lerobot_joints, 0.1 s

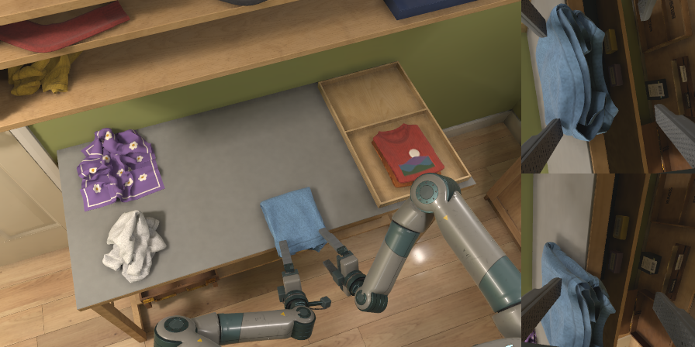R joints 91 -1 -137 123 -164 94 55, 562 24 786, 84 12 -53, -53 0 -85, 122. L joints 68 44 -115 135 -11 -82 18, 561 159 786, 84 -15 -52, -53 0 -85, 122. Torso joints 650. Base. Camera 133 369 2191, 47 -14 -87, -30 -95 -1
{"right_j1.pos": 90.6, "right_j2.pos": -0.9, "right_j3.pos": -137.2, "right_j4.pos": 123.0, "right_j5.pos": -163.6, "right_j6.pos": 93.9, "right_j7.pos": 54.7, "right_grip.pos": 95, "left_j1.pos": 68.3, "left_j2.pos": 44.0, "left_j3.pos": -115.2, "left_j4.pos": 134.5, "left_j5.pos": -10.6, "left_j6.pos": -81.9, "left_j7.pos": 17.9, "left_grip.pos": 95, "t1.pos": 650.1, "forward.pos": 0.0, "left.pos": 0.0, "turn_left.pos": 0.0}

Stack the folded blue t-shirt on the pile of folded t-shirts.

{"right_j1.pos": 90.9, "right_j2.pos": -0.8, "right_j3.pos": -136.9, "right_j4.pos": 122.3, "right_j5.pos": -163.3, "right_j6.pos": 92.9, "right_j7.pos": 54.3, "right_grip.pos": 97, "left_j1.pos": 68.9, "left_j2.pos": 43.9, "left_j3.pos": -114.8, "left_j4.pos": 133.7, "left_j5.pos": -9.6, "left_j6.pos": -81.0, "left_j7.pos": 17.8, "left_grip.pos": 98, "t1.pos": 650.1, "forward.pos": 0.1, "left.pos": 0.0, "turn_left.pos": 0.0}
